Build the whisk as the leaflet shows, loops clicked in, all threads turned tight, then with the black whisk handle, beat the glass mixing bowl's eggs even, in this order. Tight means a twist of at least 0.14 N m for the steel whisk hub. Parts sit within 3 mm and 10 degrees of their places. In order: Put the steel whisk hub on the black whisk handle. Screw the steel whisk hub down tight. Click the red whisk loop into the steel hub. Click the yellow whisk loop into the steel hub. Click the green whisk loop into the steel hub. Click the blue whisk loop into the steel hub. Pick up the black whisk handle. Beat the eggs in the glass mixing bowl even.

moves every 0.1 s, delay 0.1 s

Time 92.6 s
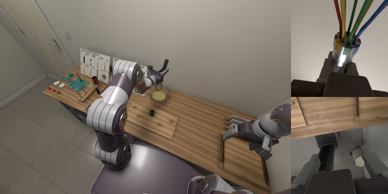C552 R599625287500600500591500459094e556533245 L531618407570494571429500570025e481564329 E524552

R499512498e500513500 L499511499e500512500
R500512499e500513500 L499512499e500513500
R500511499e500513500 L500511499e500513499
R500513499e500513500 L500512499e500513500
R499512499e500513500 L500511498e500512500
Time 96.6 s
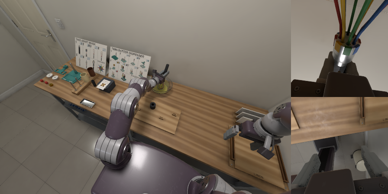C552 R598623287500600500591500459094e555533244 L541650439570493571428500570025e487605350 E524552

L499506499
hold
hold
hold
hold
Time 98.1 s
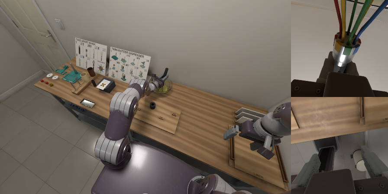C552 R598623287500600500591500459094e555533245 L537653433569494572428500570025e486604349 E524552

L515500536
L535498519500499500500
L539498490
Re501501501 L530497467e521480490
L504497458
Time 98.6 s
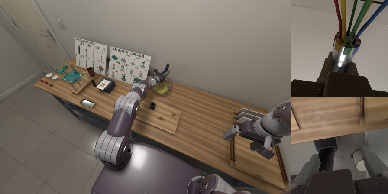C552 R598624287500600500591500459094e555533243 L545654444570493571429500570025e489615351 E524552

L479498463
L462499486
L459500511
L476500533
L499500542
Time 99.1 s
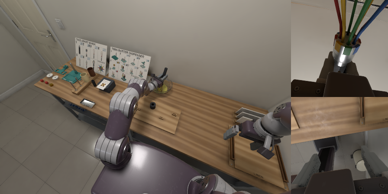C552 R599623287500600500591500459094e556534244 L534654436570493571429500570025e484607351 E524552

L525499530
L540498508
L537497480
L522497461
L494497458
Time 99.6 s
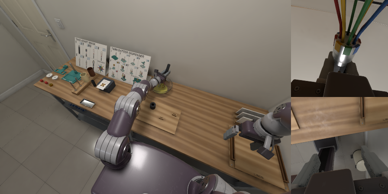C552 R598624287500600500591500459094e555534243 L546654443570493571428500570025e490614350 E524552

L471498469
L460499495
L464500521
L485499538
L510499540
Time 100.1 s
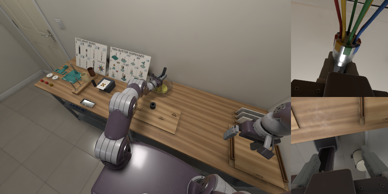C552 R599623287500600500591500459094e556534244 L535653436570493571429500570024e484606350 E524552

L532498521
L541498496
L532497471
L512497457
L484498461
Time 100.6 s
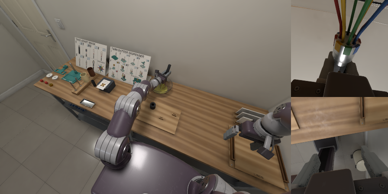C552 R598624287500600500591500459094e555534243 L547654439569493572428500569024e491609348 E524552

L464499478
L460499506
L471499531
L496500540
L520499535
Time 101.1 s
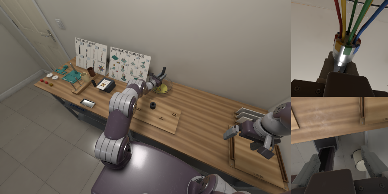C552 R599623287500600500591500459094e556534244 L535653438570493571429500570024e484607350 E524552

L536498511
L540498486
L524497465
L501498456
Re501501501 L474498467e490473496
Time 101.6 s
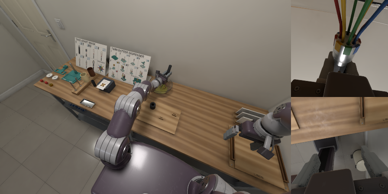C552 R598624287500600500591500459094e555533243 L548654440569493572428500569024e491612349 E524552

L459499489
L463499517
L476499535
L487499527
L494499510
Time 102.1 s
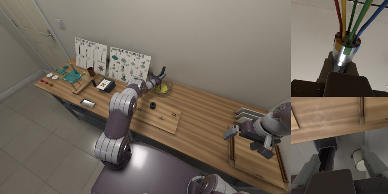C552 R599623287500600500591500459094e556534244 L534653439570493571429500570024e484608351 E524552

hold
hold
hold
hold
L518499512
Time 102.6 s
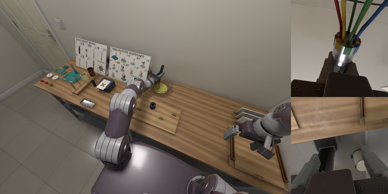C552 R599623287500600500591500459094e555534244 L532653442570493571428500570024e482609352 E524552

L535498519
L542499502
L536499477
L514498460
L489497457
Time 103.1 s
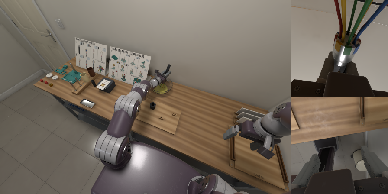C552 R598624287500600500591500459094e555534243 L548654440569493572428500570024e491610348 E524552

L467498475
L458499500
L468500527
L488500541
L516499536
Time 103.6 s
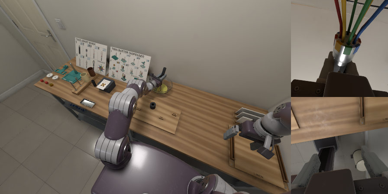C552 R599623288500600500591500459094e556534244 L535654439570493571429500570024e484610351 E524552

L535498519
L539497490
L530497467
L504497458
L479499463
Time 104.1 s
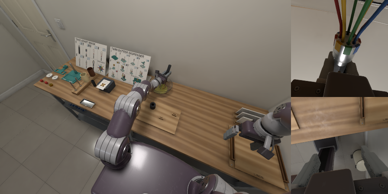C552 R598624287500600500591500459094e555534243 L548654440569493572428500570024e491612349 E524552

L462499486
L460499512
L477500533
L499499542
L524499529
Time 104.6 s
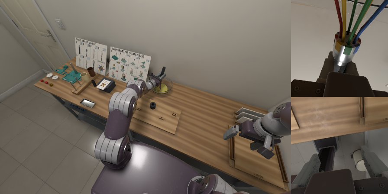C552 R599623287500600500591500459094e556534244 L535653438570493571429500570024e484608350 E524552

L540498508
L537497480
L522497461
L494497458
L471499469
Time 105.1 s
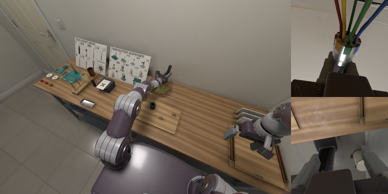C552 R598624287500600500591500459094e555534244 L548654436569493572428500569024e490608347 E524552

L460499496
L463499521
L485499538
L510500539
L532499521
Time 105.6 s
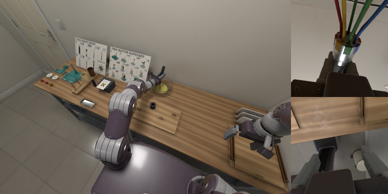C552 R599623287500600500591500459094e556534244 L535653440570493571429500570024e484610350 E524552

L541497496
L531496471
Re501501501 L512498456e512470488
L484498462
L464498479
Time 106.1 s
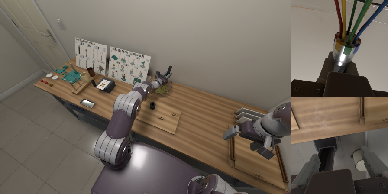C552 R598624287500600500591500459094e555534244 L547654437569493572428500569024e491609348 E524552

L460499507
L470500530
L496500539
L520499535
L537498512
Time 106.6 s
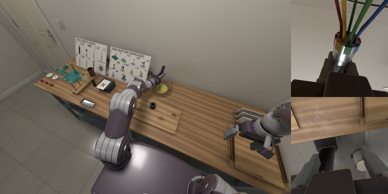C552 R599624287500600500591500459094e556534243 L536654444570493571429500571024e485615352 E524552

L540498486
L524497465
L500497456
L474498468
L460499489
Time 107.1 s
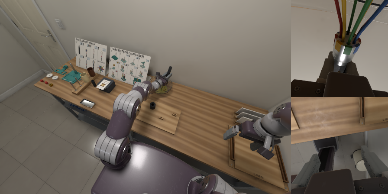C552 R598624287500600500591500459094e555534244 L545653433569494572428500569024e489606347 E524552

L463500517
L476499535
L487499529
hold
hold
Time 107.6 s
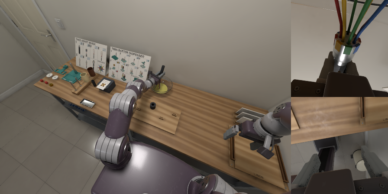C552 R599624287500600500591500459094e556534243 L533654441570493571429500570024e482611350 E524552

hold
hold
hold
L518500512
L535499519
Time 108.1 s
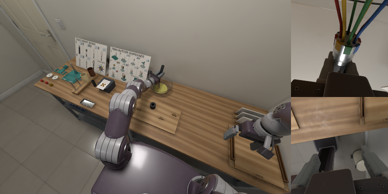C552 R599624287500600500591500459094e555534244 L532653442570493571428500570024e482610351 E524552

L542499502
L536498477
L514497460
L489497457
L467498475
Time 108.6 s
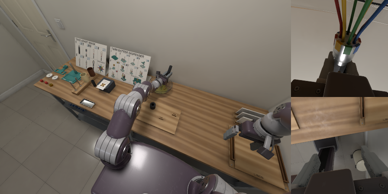C552 R598624287500600500591500459094e555534243 L548654438569493572428500569024e491611347 E524552

L458499501
L468500527
L488499542
L516499536
L535499518
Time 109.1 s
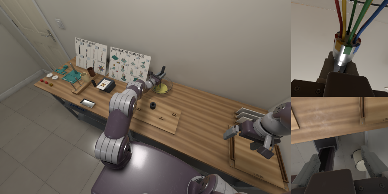C552 R599624287500600500591500459094e556534244 L535654441570493571429500571024e483611350 E524552

L539498490
L530497467
L504497458
L479498463
L462499486
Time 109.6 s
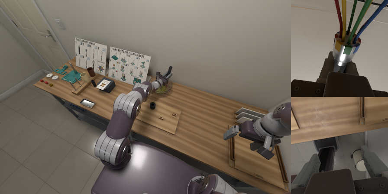C552 R598624287500600500591500459094e555534244 L547654436569494572428500569024e490610347 E524552

L459499512
L476500533
L499499542
L525499529
L540498508
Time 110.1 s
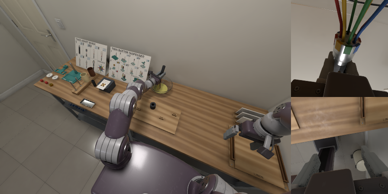C552 R599624287500600500591500459094e556534243 L536654445570493571429500571024e485616351 E524552

L537497480
Re501501501 L521497461e516473487
L494498458
L471498470
L460499496
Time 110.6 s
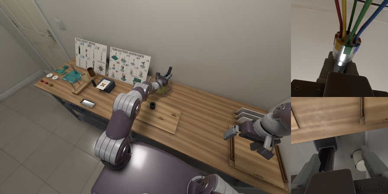C552 R598624287500600500591500459094e555534244 L546654435569494572428500569024e490608347 E524552

L464499521
Re502497501 L486500538
L510499540
L532499521
L541498496
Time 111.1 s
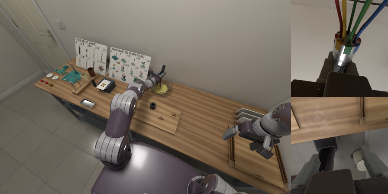C552 R599624287500600500591500459094e556534243 L538654446570493571429500570024e486617351 E524552

L531497471
L511497457
R499499498 L484497462
L465498479
L460500507
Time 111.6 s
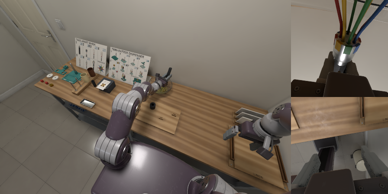C552 R598624287500600500591500459094e555534244 L545654433569494572428500569024e489608346 E524552

L470500530
L495500540
L520499535
L537498512
L540497486
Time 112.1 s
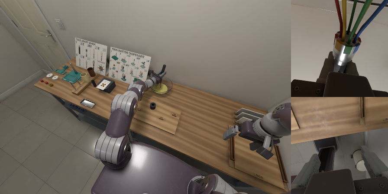C552 R599624287500600500591500459094e556534243 L538655445570493571429500571024e485617350 E524552

L524497464
L501497456
L475498468
L460499490
L463500517
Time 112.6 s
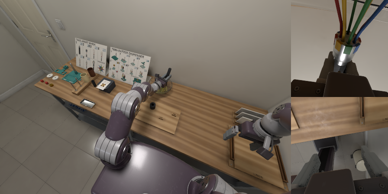C552 R598624287500600500591500459094e555534245 L541654432569494572428500569024e486607346 E524552

L475500535
L487499528
hold
hold
hold
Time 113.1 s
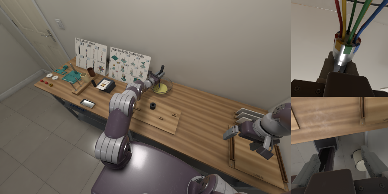C552 R599624287500600500591500459094e555534243 L532654441570493571428501570024e482612349 E524552

hold
hold
L518499512
L535499519
L542499502
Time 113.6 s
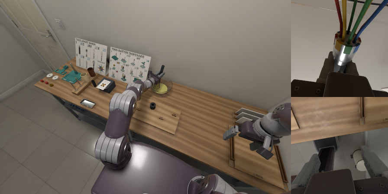C552 R599624287500600500591500459094e556534244 L535654444570493571429500570024e483614350 E524552

L536499477
L514497460
L489498457
L467498476
L458499501
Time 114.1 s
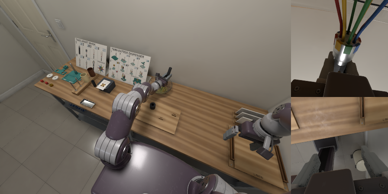C552 R598624287500600500591500459094e555534244 L545654433569494572428500569024e489609345 E524552

L469500527
L488501541
L515499536
L534498519
L539497491
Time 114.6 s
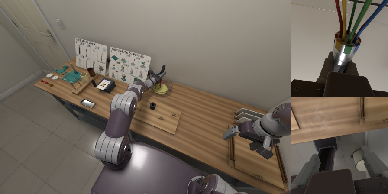C552 R599624287500600500591500459094e556534243 L539654446570493571429500570024e486619350 E524552

L530497467
L504497458
Re501501501 L479498463e492471491
L462499486
L460499512
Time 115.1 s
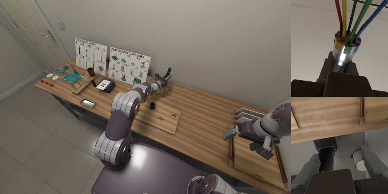C552 R598624287500600500591500459094e555534244 L544654432569494572428500569024e488608345 E524552

L476500533
L499500541
L525499529
L540498508
L537497481
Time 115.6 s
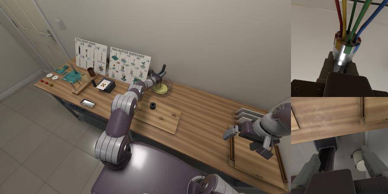C552 R599624287500600500591500459094e556534243 L538655445570493571429500571024e485618350 E524552

L522497461
L494497458
L471498469
L460499495
L464499521
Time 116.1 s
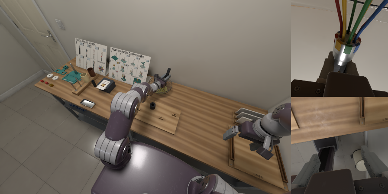C552 R598624287500600500591500459094e555534244 L540654432569494572428500569024e485608346 E524552

L485500538
L510499540
L532498522
L541498496
L532497471
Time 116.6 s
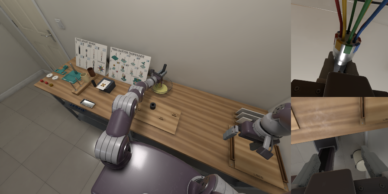C552 R599624287500600500591500459094e555534243 L542655446570493571429500570024e488619349 E524552

L512497457
L483498462
L464499478
L460499506
L470499530
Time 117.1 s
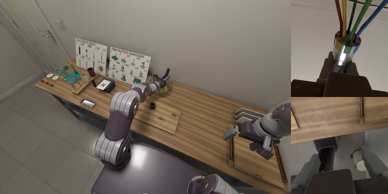C552 R599624287500600500591500459094e555534244 L538654432569493572428500569024e484609346 E524552

L496500540
L520499535
L537498511
L540498486
L523498465
